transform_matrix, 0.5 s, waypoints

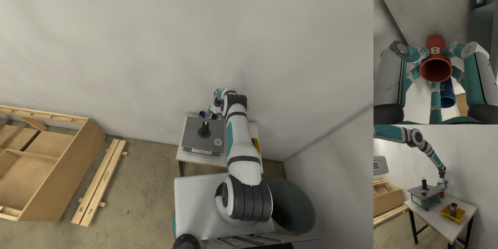R 734 -124 106, 0 0 -100, -5 100 0, 47, tips 0 -31 146, 30 -10 146, 19 26 146, -18 25 146, -29 -9 146. Base. Camera 16 179 1061, 57 -5 -82, -9 -100 0
matrix: -0.999 -0.053 -0.001 0.734 -0.053 0.999 0.001 -0.124 0.001 0.001 -1.000 0.106; gripper: 0.047; thumb: 0.000 -0.031 0.146; index: 0.030 -0.010 0.146; middle: 0.019 0.026 0.146; ring: -0.018 0.025 0.146; little: -0.029 -0.009 0.146
base: 0.000 0.000 0.000

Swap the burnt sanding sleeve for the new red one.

matrix: -0.999 -0.053 -0.001 0.734 -0.053 0.999 0.001 -0.124 0.001 0.001 -1.000 0.196; gripper: 0.032; thumb: 0.000 -0.020 0.141; index: 0.014 -0.004 0.138; middle: 0.008 0.011 0.138; ring: -0.008 0.011 0.138; little: -0.012 -0.004 0.138
